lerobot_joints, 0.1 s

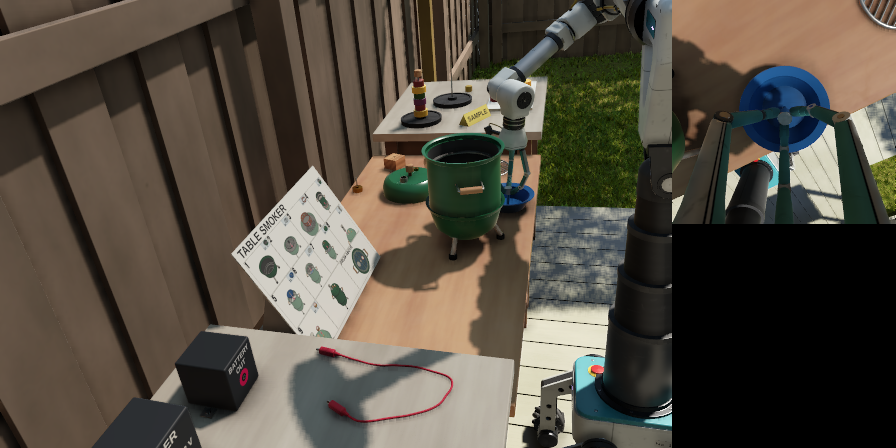R joints 62 80 -97 112 -116 58 11, 344 -383 776, 8 -5 -100, -86 -51 -4, 16, tips 0 -13 199, 13 8 199, -12 8 199. Torso joints 421. Base. Camera 224 1245 1578, 34 -81 -47, -94 -32 -14
{"j1.pos": 62.3, "j2.pos": 80.3, "j3.pos": -97.2, "j4.pos": 112.5, "j5.pos": -115.9, "j6.pos": 58.4, "j7.pos": 10.6, "grip.pos": 9, "thumb_x.pos": 0.0, "thumb_y.pos": -13.2, "thumb_z.pos": 198.8, "index_x.pos": 13.4, "index_y.pos": 8.2, "index_z.pos": 199.1, "middle_x.pos": -12.0, "middle_y.pos": 7.6, "middle_z.pos": 199.1, "t1.pos": 421.3, "forward.pos": 0.0, "left.pos": 0.0, "turn_left.pos": 0.0}

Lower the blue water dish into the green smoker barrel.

{"j1.pos": 63.6, "j2.pos": 82.0, "j3.pos": -96.0, "j4.pos": 114.5, "j5.pos": -114.4, "j6.pos": 60.6, "j7.pos": 9.4, "grip.pos": 12, "thumb_x.pos": 0.0, "thumb_y.pos": 10.8, "thumb_z.pos": 189.3, "index_x.pos": -17.6, "index_y.pos": -10.3, "index_z.pos": 184.1, "middle_x.pos": 17.9, "middle_y.pos": -10.4, "middle_z.pos": 184.2, "t1.pos": 421.4, "forward.pos": 0.0, "left.pos": 0.0, "turn_left.pos": 0.0}
